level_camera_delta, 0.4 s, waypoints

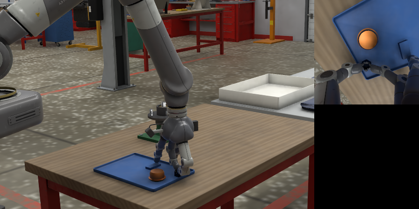R 45 579 1479, 0 100 0, -34 0 94, 19, tips 0 -23 158, 30 115 165, 0 20 160, -30 114 165. Base. Camera 599, -1 24 97, 100 4 0

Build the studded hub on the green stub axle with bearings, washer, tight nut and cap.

R498462528500490500485t500509496i500494504m500487494r500494503
